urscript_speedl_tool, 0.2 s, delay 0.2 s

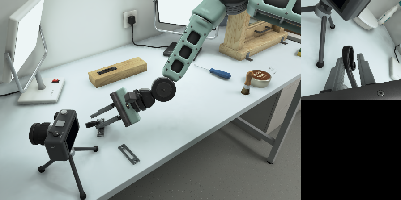R -166 509 572, -90 37 -22, -43 -74 52, 24. Camera 598, 0 60 80, 100 1 0

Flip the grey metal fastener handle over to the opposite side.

speedl(in_tool([-0.014, 0.060, -0.014, 0.01, 0.00, 0.70]), a=5)
rq_move(199)
